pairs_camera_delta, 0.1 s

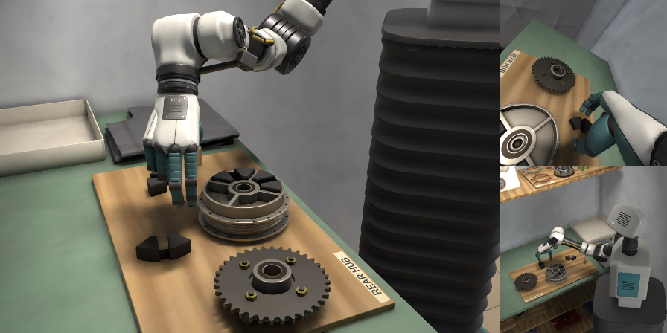R -92 32 765, 1 90 44, -2 44 -90, 52, tips 15 13 124, 24 80 125, 6 80 125, -10 40 66, -21 39 59. Base. Camera 471, 0 -90 -44

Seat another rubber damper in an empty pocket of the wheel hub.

position x=-35 y=+28 z=-14 rotation rx=+0.0 ry=+5.7 rz=+3.2 grip=-1 thumb thumb_x=+0 thumb_y=+0 thumb_z=+0 index index_x=+0 index_y=+0 index_z=+0 middle middle_x=+0 middle_y=+1 middle_z=+0 ring ring_x=+0 ring_y=+0 ring_z=+0 little little_x=+0 little_y=+0 little_z=-1 | base forward=+0 left=+0 turn_left=+0.0
